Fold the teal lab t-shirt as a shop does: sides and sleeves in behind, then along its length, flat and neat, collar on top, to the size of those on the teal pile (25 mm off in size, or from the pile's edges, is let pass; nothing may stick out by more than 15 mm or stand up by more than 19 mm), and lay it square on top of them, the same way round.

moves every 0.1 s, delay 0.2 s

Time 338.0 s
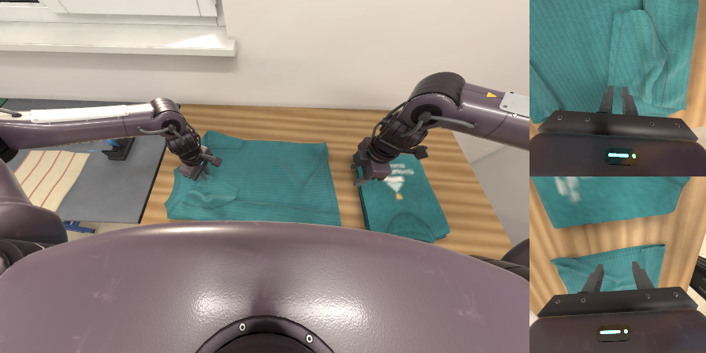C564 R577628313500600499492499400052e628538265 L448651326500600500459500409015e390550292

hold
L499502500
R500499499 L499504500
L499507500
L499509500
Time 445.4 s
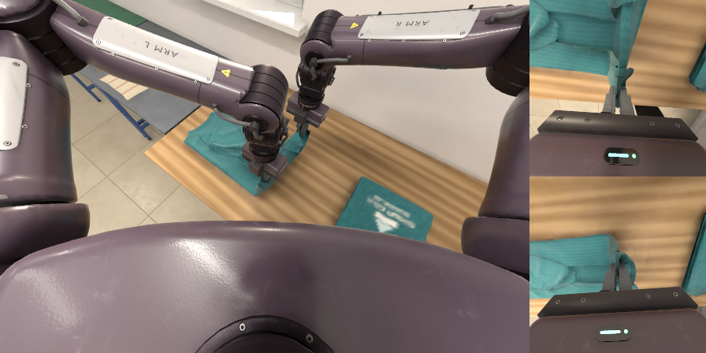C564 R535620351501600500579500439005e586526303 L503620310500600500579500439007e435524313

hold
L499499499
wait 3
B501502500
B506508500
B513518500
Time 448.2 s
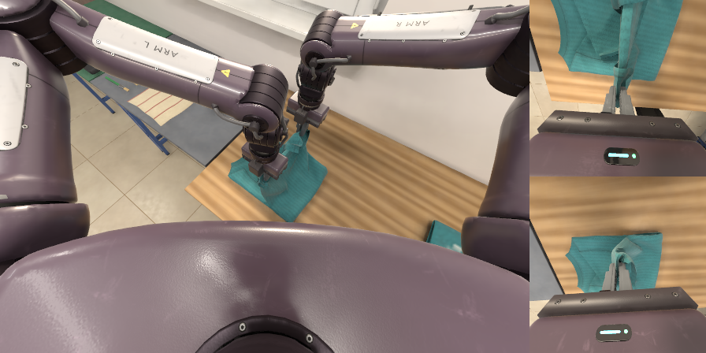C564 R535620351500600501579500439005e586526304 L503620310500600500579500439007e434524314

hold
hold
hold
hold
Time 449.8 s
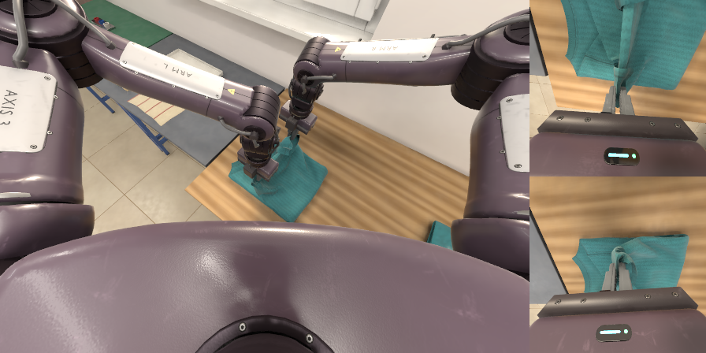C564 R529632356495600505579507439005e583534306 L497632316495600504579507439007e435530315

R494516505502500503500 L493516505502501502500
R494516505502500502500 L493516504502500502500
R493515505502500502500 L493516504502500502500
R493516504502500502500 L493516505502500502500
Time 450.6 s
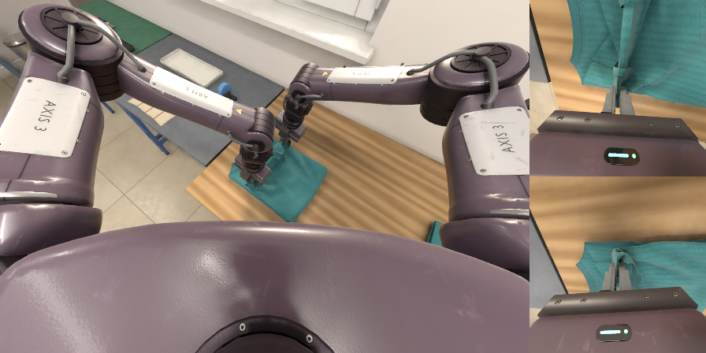C564 R523648362487599510578516439005e579544308 L490648321488599510578516439007e439537316

R495514503502500502500 L495514503501500502500e500515501
R497512503502500502500e493506502 L495512503501500502500e499517501
R498509501e494506501 L496509501
R498504501501500501500e495506502 L498506501501500501500
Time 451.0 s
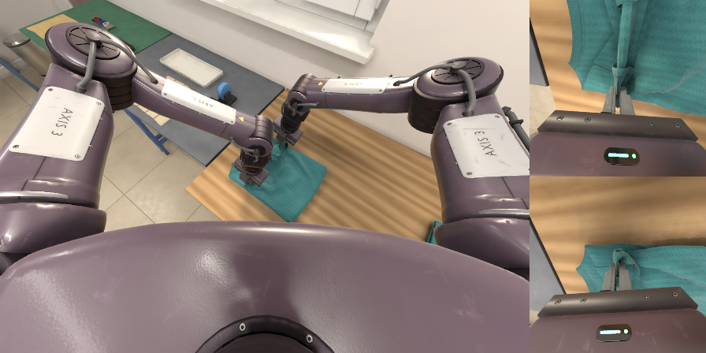C564 R520655364485598512577520440005e577549309 L488655323485598512577519440007e440542317

R499503499
hold
hold
R500499499
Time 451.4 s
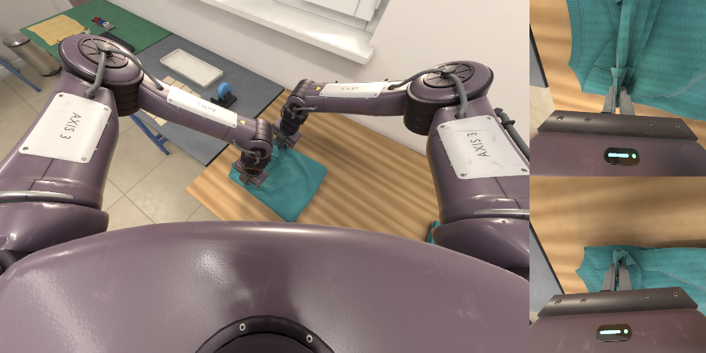C564 R520657365483598513577521440005e576551309 L487657324483598512577521440007e440545317

hold
R499499499500500500510 L499500499500500500505
R499500499500500500504
R499500500500500500514 L499500500501500500512
R499500500 L498501500
R499500500500500500511 L498501500500500500513
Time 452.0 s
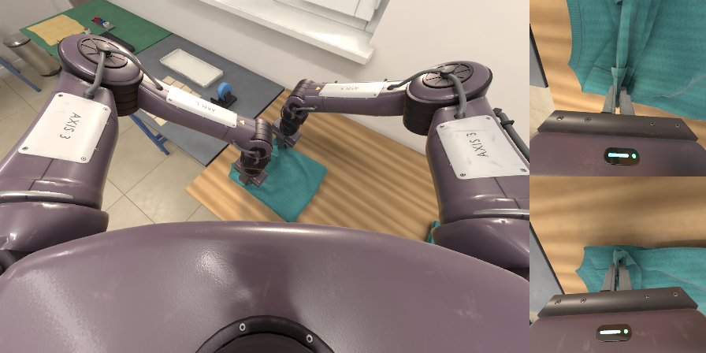C564 R519657365483598513577521440005e576551309 L487657324484598512577521440007e440545317

R499500500 L499500500
R499499500 L499499500
R500497499
R500493498 L500497499
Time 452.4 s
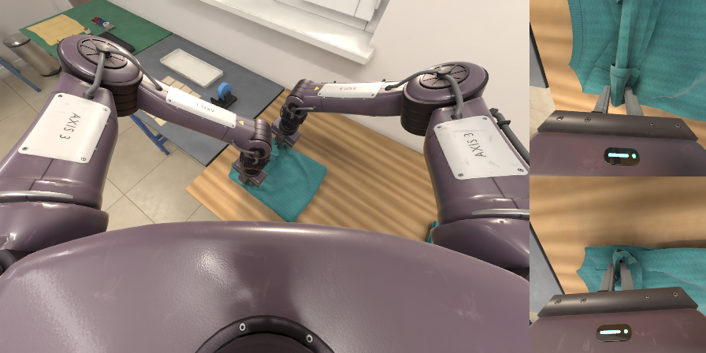C564 R519658365483598513577521440017e575551309 L487658324484598513577521440026e440545317

R500490499 L500495499
R500487499501500500503 L500494499
R500485499 L500493499
R500485499 L500492499
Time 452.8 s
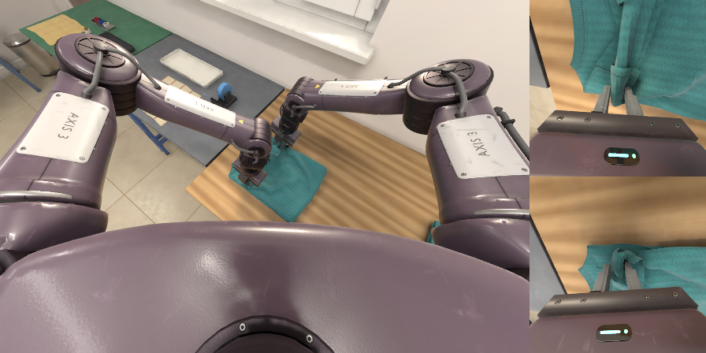C564 R519655365483598513577521440026e576550309 L487657324484598513577521440026e439545317

R500486498 L500492499
R500488498499502499507 L500492499
R501491497498507499500 L500492499
R503493494497511499508 L499492499
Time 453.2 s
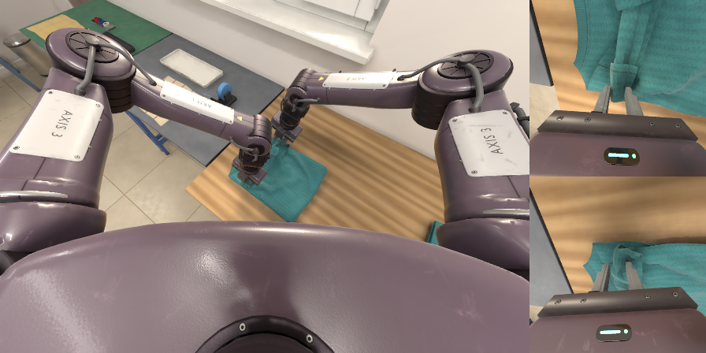C564 R519649365483598513577521440029e578546309 L487654324484598513577521440026e438543317

R506494491497513498500 L499492499
R508495488497513498507 L500492499
R509496485496513498500 L500493499
R511496482496513497507 L500495499
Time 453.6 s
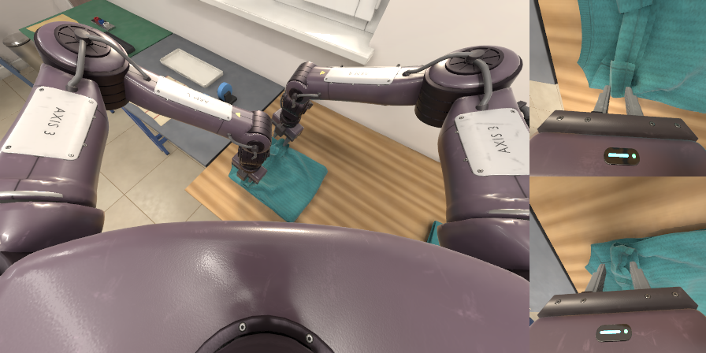C564 R520646363487599512568517428044e579545309 L486651324484598513577521440026e437541317

R512496480497513497500 L500496499
R512496478497514498507 L500497499
R512497477496514498500e510498497 L501498499
R512498477496513498507e509498497 L502498498500500499497
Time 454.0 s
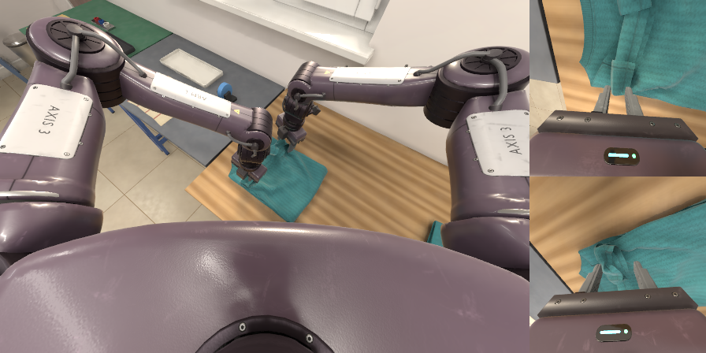C564 R525645356493599509552511416058e583545307 L487648324484598513577521440026e437540317

R512498477496513498500 L502498497499500499500
R511498477496513498507 L503499496499500499500
R511498478497513497500 L505499495
R510499480497514498506 L506499494500500499500
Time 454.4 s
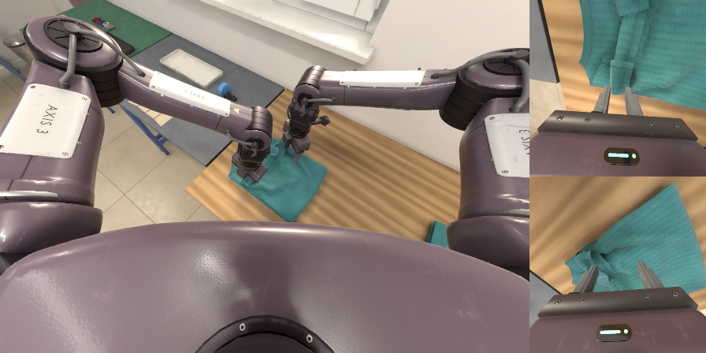C564 R530644346497600504534505406072e588544305 L487648324484598512577520440023e436540317

R508500481498515499500 L507499494499500498500
R507501480499515500505 L507499494499500498496
R506501479500515500500 L507499494
R506502478500516500505 L507500493499500499500
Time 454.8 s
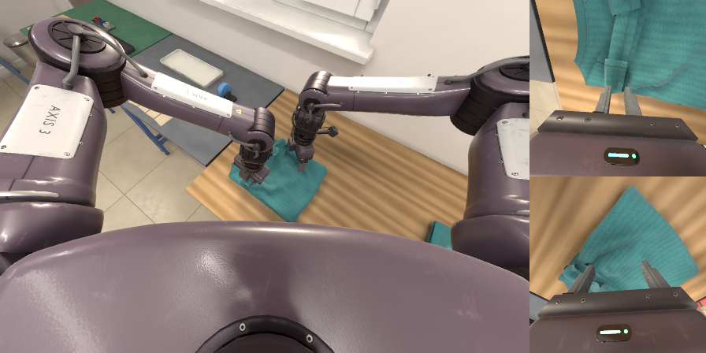C564 R535643338500600500512500401085e593545303 L490648322486598511578518440023e437540317

R506503478500516500500 L507500493e506500501
R506504478499516500505 L507499494e506499501
R506505479500516500500 L506499495500500499500e505499500
R505506481500516500506e507507495 L504500495499500499497e503502500
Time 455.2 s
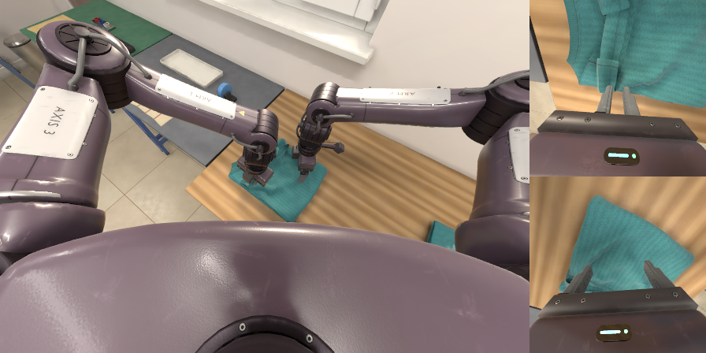C564 R537645328500600500488500401095e599548300 L493648320488599510578516439019e439541317

R504505483500515500500e505504496 L503500496
R503506486500515500505e505505496 L503501497
R503508487499515500500e503507497 L503503496
R502508491500513500500 L503504497500500499496
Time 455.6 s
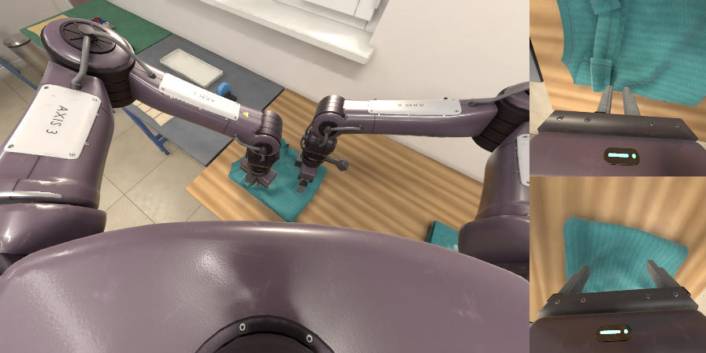C564 R539647320500600501464501407106e603550297 L495647318488599509578514439019e441541317

R501510493500510500500 L502505497
R501511495500507500500 L501505497
R501512497500505500500 L501505497
R500513496500504500500 L501505498
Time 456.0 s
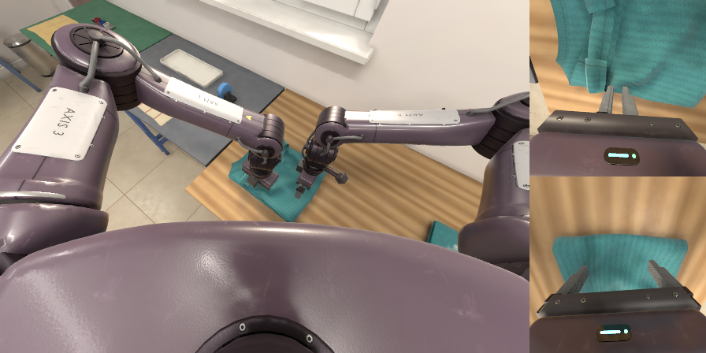C564 R541651316500600500446500416110e604553295 L497649317489599509578514439015e442542318

R500511497500503500500 L501504498
R500509499500503500500 L501503498
R499506499
R499503499500501500500
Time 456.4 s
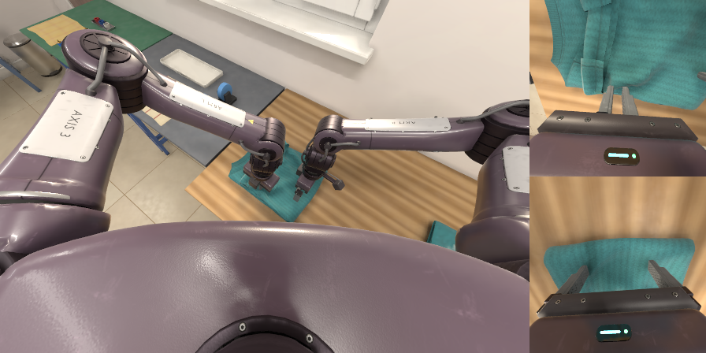C564 R541657315500600500441500419110e604556295 L498652316489599509578514439015e443544318

L499500499
hold
R499499499
hold
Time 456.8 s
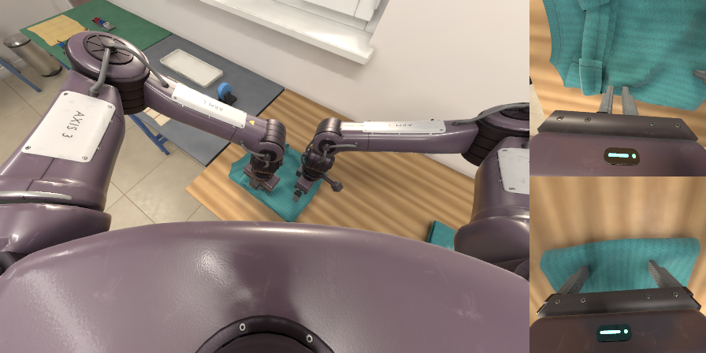C564 R541659315500600500439500421110e604557295 L498652316489599509578514439015e444545318

R499500499
R499501499
hold
R500501499
R500501499
R499501499
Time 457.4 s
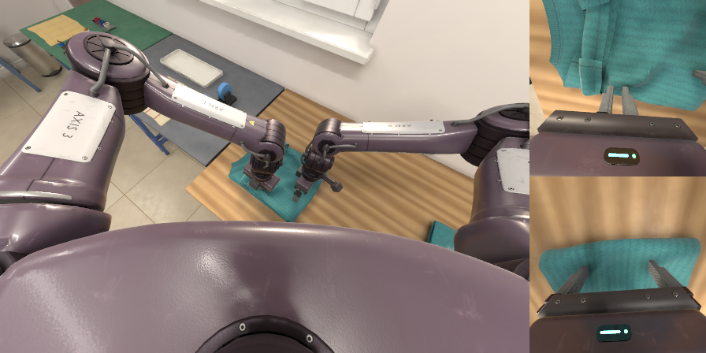C564 R541659315500600500439500421110e604558295 L498652316489599509578514439015e444545318

R499501499
R499501499
R499501499
R500501499
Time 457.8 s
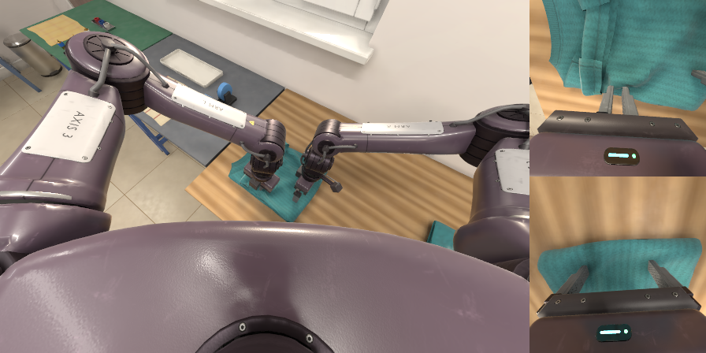C564 R541660315500600500439500421110e604558295 L498652316489599509578514439015e443545318

R500501499
hold
R499501499
hold
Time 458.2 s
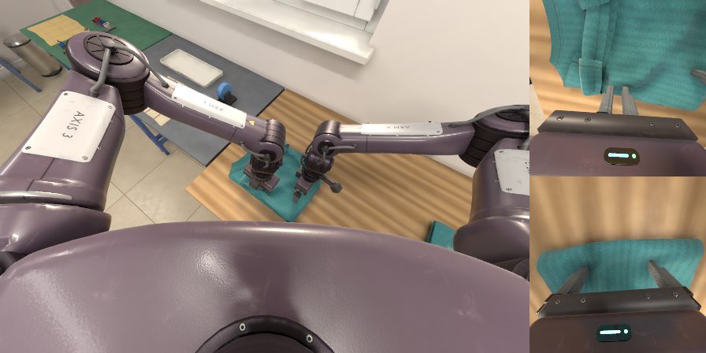C564 R541661315500600500439500421110e604558295 L498652316489599509578514439015e444545318

R499501499
hold
hold
hold
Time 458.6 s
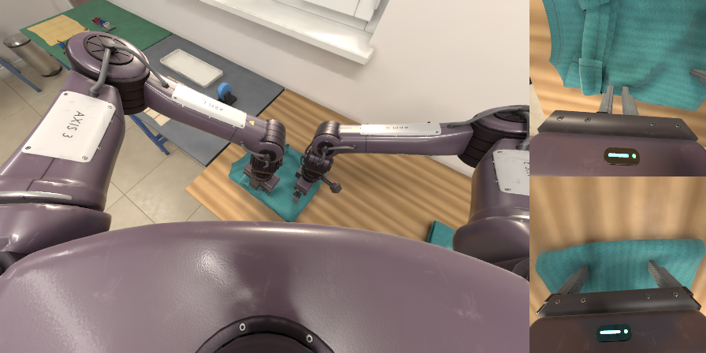C564 R541661315500600500439500421110e604559295 L498652316489599509578514439015e444545318

hold
R500501499
R500502499
hold
R499501499
R499502499
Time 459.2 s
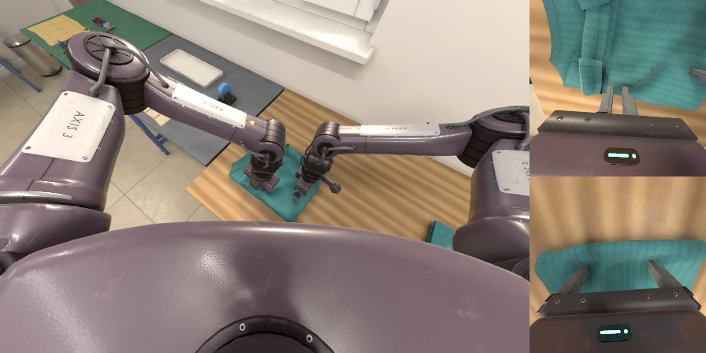C564 R541662315500600500439500421110e604559295 L498652316489599509578514439015e444545318

hold
hold
R500502499
hold
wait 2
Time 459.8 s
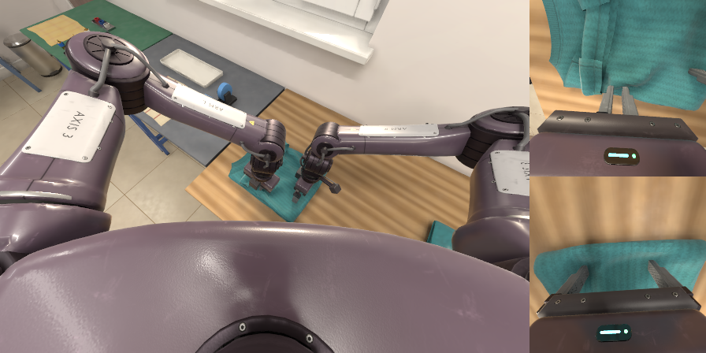C564 R541663315500600500439500421110e603559295 L498652316489599509578514439015e444545318

R499502499
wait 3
R500502499 L499502500
L499504500
L499506499499500499500
L499507499
L498508500499500499500
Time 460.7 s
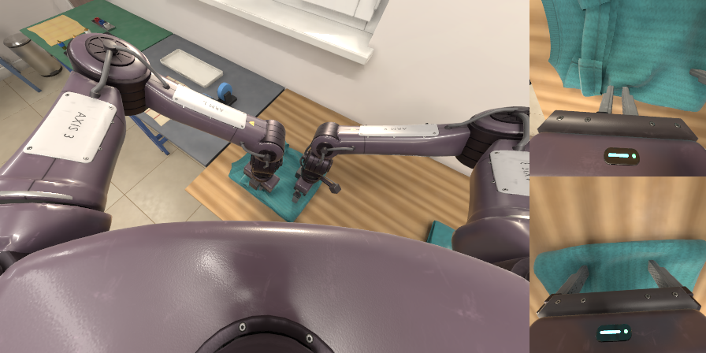C564 R541663315500600500439500421110e603559295 L498653316489599509578514439015e444545318

L499508500499500498500
L499508500499500498497
L498508500499500499496
L498507500500500499509
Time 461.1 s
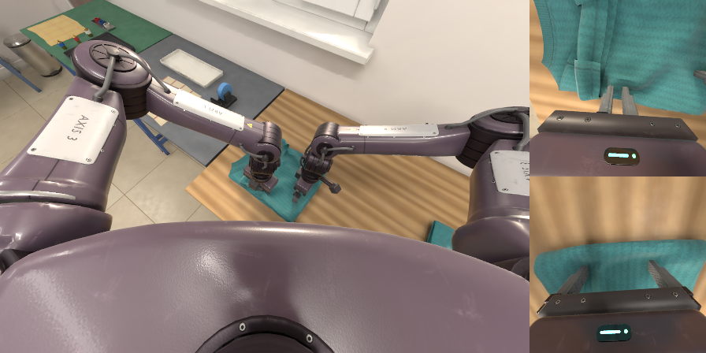C564 R541663315500600500439500421110e603559295 L497657317491599507579511439015e442548318

L499505500500500499500
L498502501
L497501502
L496500502
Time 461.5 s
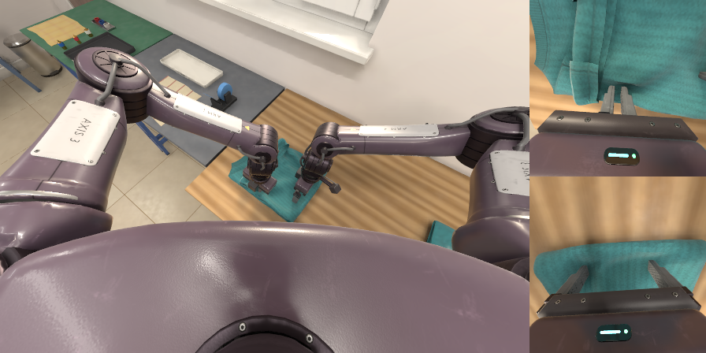C564 R541663315500600500439500421110e603559295 L497660317493600506579509439011e441550318

L494500503
L493499504
L492499505e494495500
L490500506
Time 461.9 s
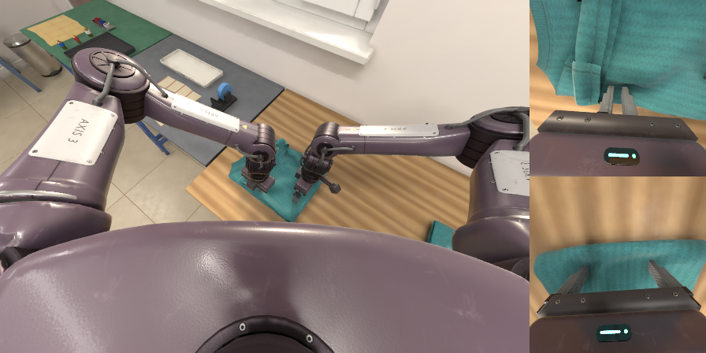C564 R541663315500600500439500421110e603559295 L495661318493600506579509439014e440550318

L489500507
L488500508
L487500509
L487500509
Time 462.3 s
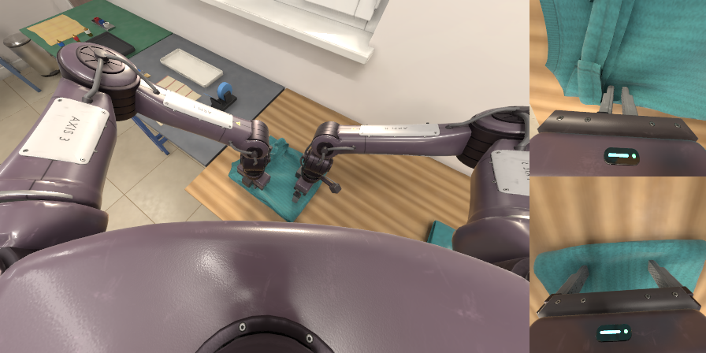C564 R541662315500600500439500421110e604559295 L492660321493600506579509439014e437548317

L487501509
L487501509
L486500509
L486500509e486507496
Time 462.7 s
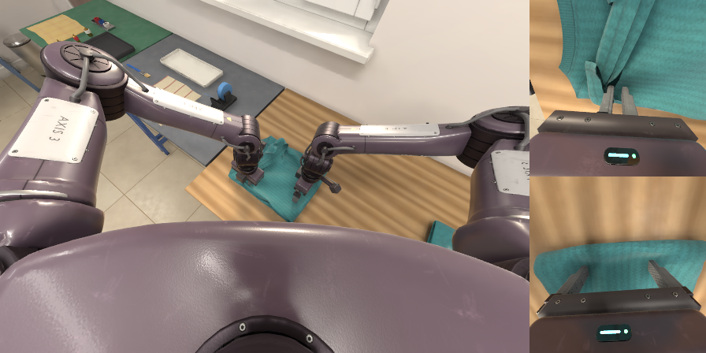C564 R541662315500600500439500421110e604559295 L486661325493600506579509439014e432547317

L486500509
L486501509
L487501509
L486500510
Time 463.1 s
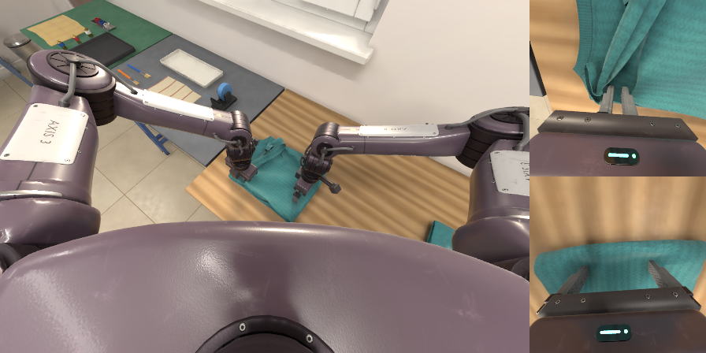C564 R541663315500600500439500421110e603559295 L480661330493600506579509439014e426549315

L485500511
L484500510
L486500509
L490499507
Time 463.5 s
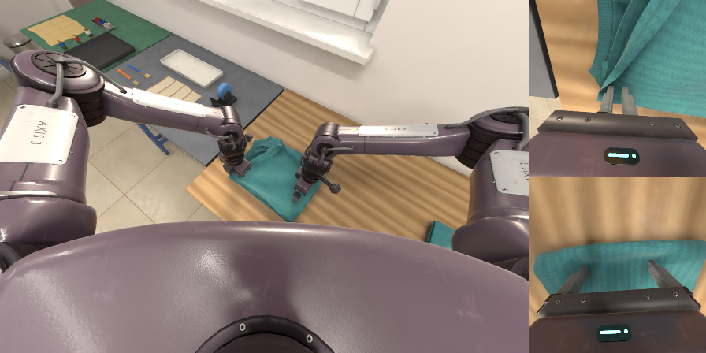C564 R541663315500600500439500421110e603559295 L474662335493600506579509439014e422548314

R500503499 L493496505
R500502499500500500500 L497489503
L499483502
L500482501
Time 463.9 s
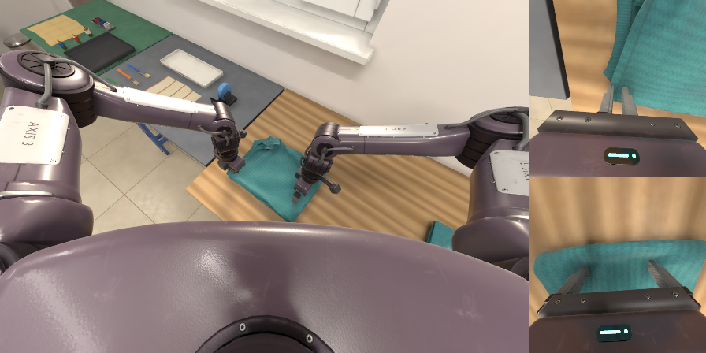C564 R541663315500600500439500421110e604559295 L470661338493600506579509439014e419547313

L501483501e501488500
L502485502
L503488502
L505490502
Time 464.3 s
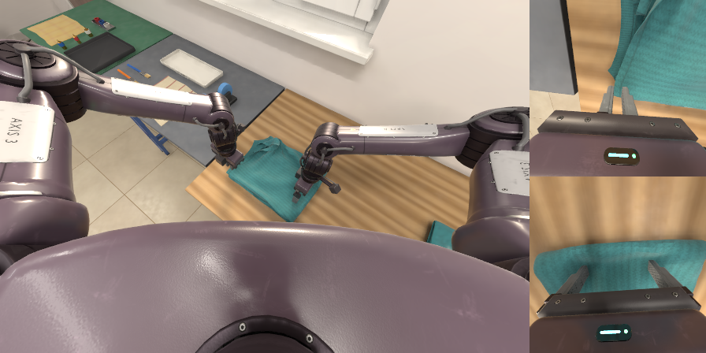C564 R541663315500600500439500421110e604559295 L470654339493600506579509439014e418543312

L506490503
L507490505
L509490505
L510491505
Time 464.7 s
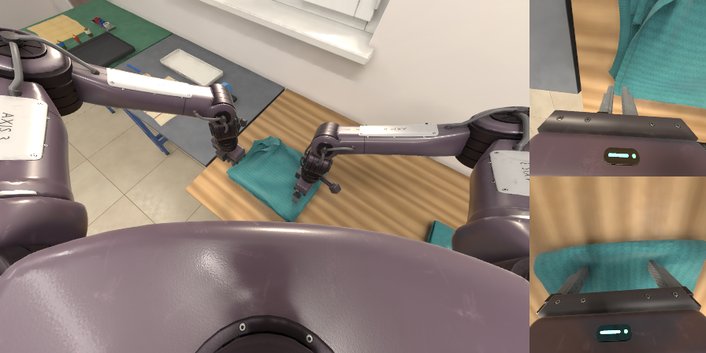C564 R541663315500600500439500421110e604559295 L472649341493600506579509439014e419540312

L512491506
L513492507
L514493508
L515493508
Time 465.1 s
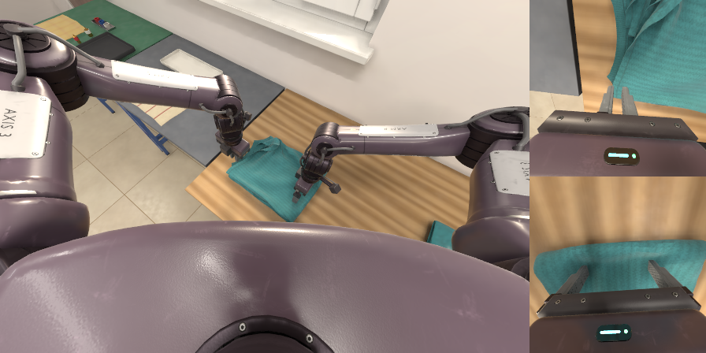C564 R541663315500600500439500421110e604559295 L476645343493600506579509439014e422539314

L515494508
L515496507
L515496507
L514497507
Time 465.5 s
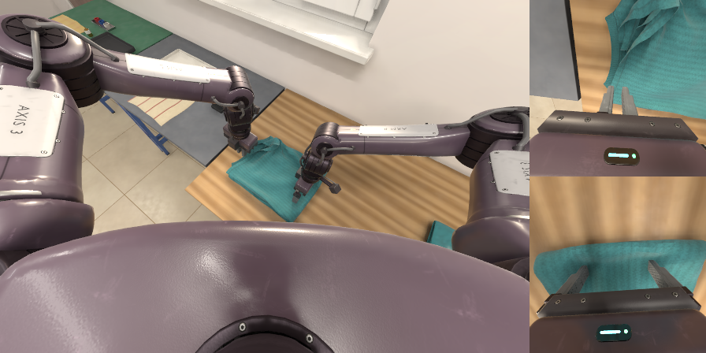C564 R541663315500600500439500421110e603559295 L483642347493600506579509439014e428538315

L513498506
L511499505e514498502
L509499504
L507499502
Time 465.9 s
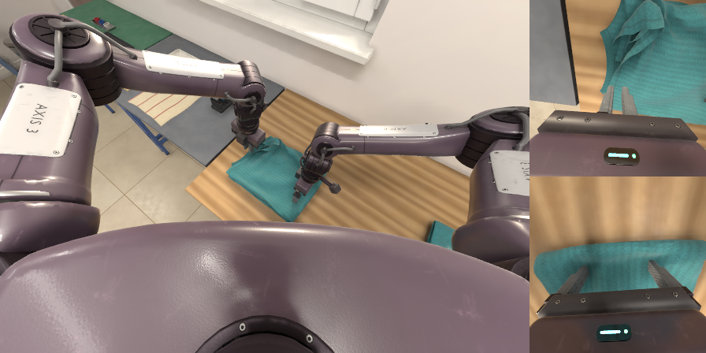C564 R541663315500600500439500421110e603559295 L489641350493600506579509439014e435539317

L505499502
hold
hold
hold
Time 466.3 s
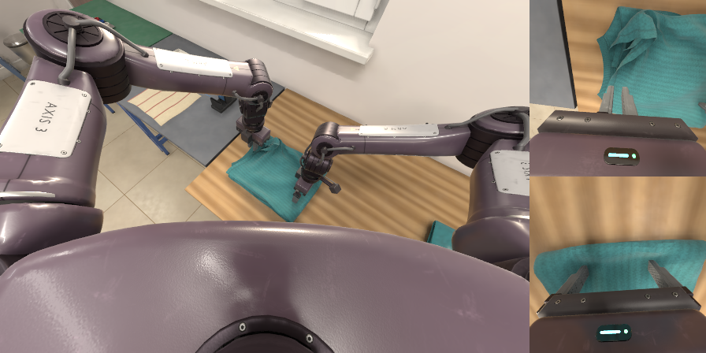C564 R541662315500600500439500421110e603559295 L493641352493600506579509439014e439538317

L502499500
L506500501500500499500
L510500503501500498500
L513500504501500497500
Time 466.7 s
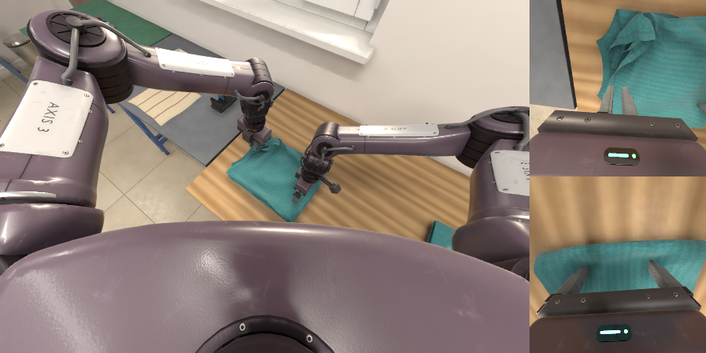C564 R541662315500600500439500421110e604559295 L494641352493600506579509439014e440538317

L516501505501500497500
L518501506502500497500
L519502506502500496500
L519502506501500496500
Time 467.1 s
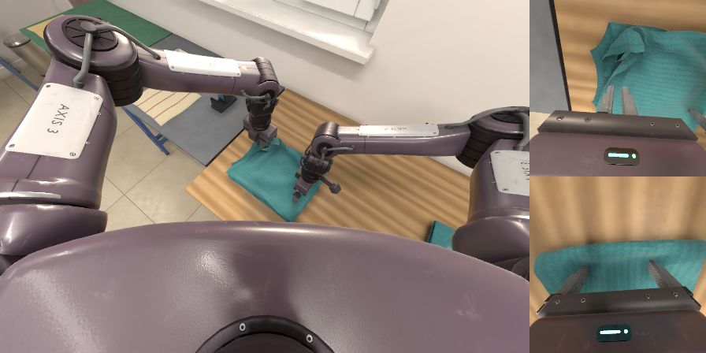C564 R541662315500600500439500421110e603559295 L500641355497600507579507439014e443540317

L518503506501500496500
L518503505502500496500
L517504504502500496500
L516505504501501496500
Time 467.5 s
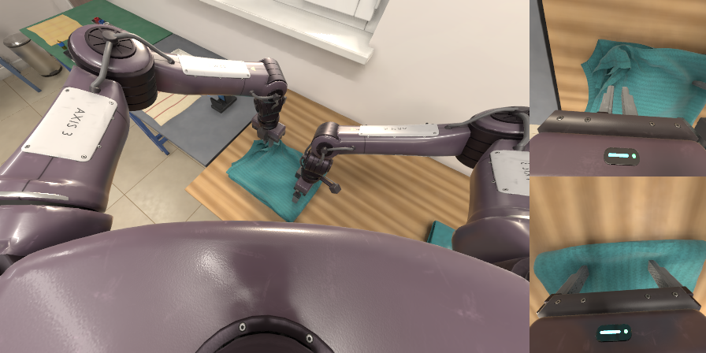C564 R541662315500600500439500421110e603559295 L509643357503600509579503439014e447542318

L516505504501501497500
L516505503501500498500e516506499
L517508503e521507498
L517511503e524510497
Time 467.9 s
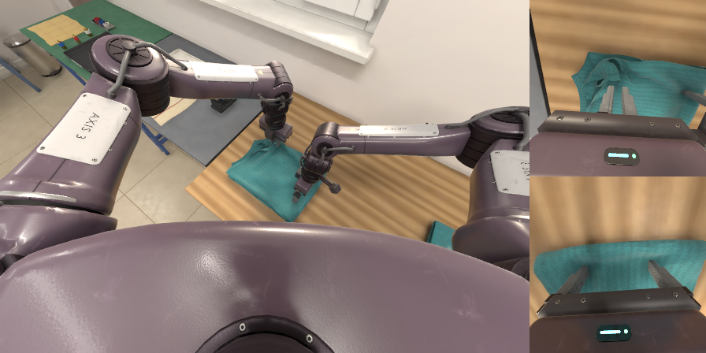C564 R541662315500600500439500421110e603559295 L516645359508599510579500439014e451546318

L515513502
L512514502
L507515501
L503515500
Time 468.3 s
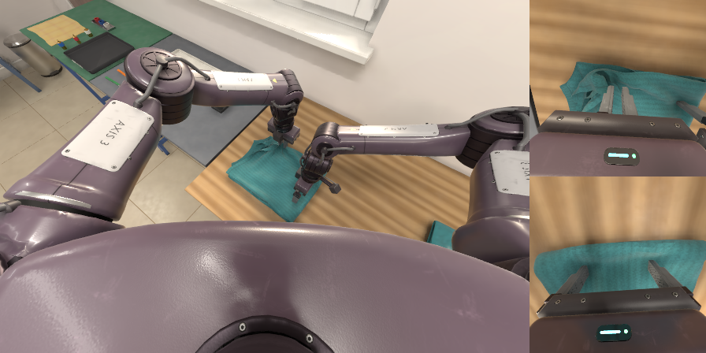C564 R541663315500600500439500421110e603559295 L524650361508599510579500439014e460549316

L500514500
L499513500
L498510500
L497507500
